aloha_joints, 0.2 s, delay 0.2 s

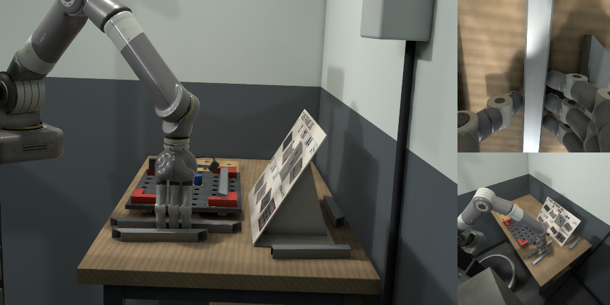R joints 75 40 3 95 -16 52 44, 231 -562 12, 0 0 -100, -62 -78 0, 23, tips 0 -25 176, 30 22 178, 0 22 178, -30 23 178. Torso joints 719. Base. Camera -561 -1752 483, 61 77 -21, 79 -62 4
[1.307, 0.705, 0.044, 1.654, -0.285, 0.908, 0.762, 0.15, 0.000, -0.025, 0.176, 0.030, 0.022, 0.178, 0.000, 0.022, 0.178, -0.030, 0.023, 0.178, 0.719, 0.000, 0.000, 0.000]

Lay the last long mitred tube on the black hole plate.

[1.306, 0.705, 0.045, 1.658, -0.284, 0.904, 0.764, 0.03, 0.000, 0.002, 0.164, 0.030, 0.009, 0.173, 0.000, 0.006, 0.173, -0.030, 0.008, 0.173, 0.719, 0.000, 0.000, 0.000]
